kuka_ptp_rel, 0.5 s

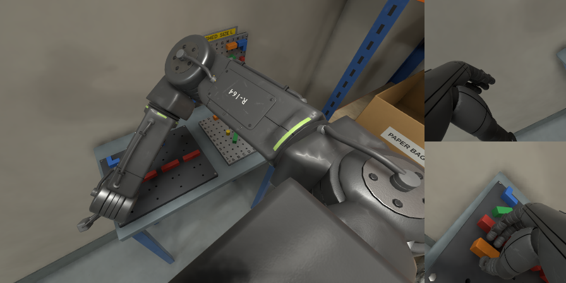R joints 90 8 -126 110 42 -76 128, 439 10 920, 0 0 -100, 99 -14 0, 22, tips 13 23 104, 20 57 105, 5 56 105, -8 33 55, -18 33 50. L joints 144 61 -128 129 81 -67 67, 460 222 1208, 0 0 -100, -100 0 0, 81, tips 13 10 103, 18 -89 104, 3 -90 105, -11 -90 102, -24 -88 86. Torso joints 818. Base. Head -38 53. Camera 112 -45 1480, 47 -38 -80, -62 -78 0

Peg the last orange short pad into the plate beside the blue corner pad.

R: PTP_REL {A1 -0.58, A2 -0.12, A3 -0.11, A4 -0.64, A5 -0.28, A6 0.12, A7 -0.18}
R: GRIP(10.5)
R: SET_thumb({thumb_x 0.2, thumb_y 4.0, thumb_z 0.3})
R: SET_index({index_x 0.0, index_y -6.7, index_z 0.0})
R: SET_middle({middle_x 1.0, middle_y -3.0, middle_z 0.2})
